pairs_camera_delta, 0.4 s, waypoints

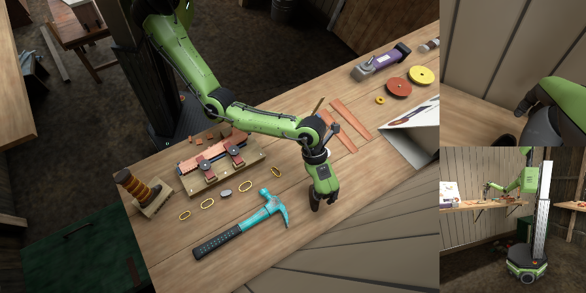R 316 129 739, 16 45 88, 33 81 -48, 55, tips 14 -1 124, 15 94 126, 6 44 74, -10 40 66. Base. Camera 1623, -1 -43 -90

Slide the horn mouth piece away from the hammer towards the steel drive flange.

position x=-2 y=-1 z=+3 rotation rx=+6.6 ry=+12.4 rz=+9.2 grip=-1 thumb thumb_x=+0 thumb_y=+0 thumb_z=+0 index index_x=+0 index_y=+0 index_z=+0 middle middle_x=+0 middle_y=+0 middle_z=+0 ring ring_x=+0 ring_y=+0 ring_z=-1 | base forward=+0 left=+0 turn_left=+0.1
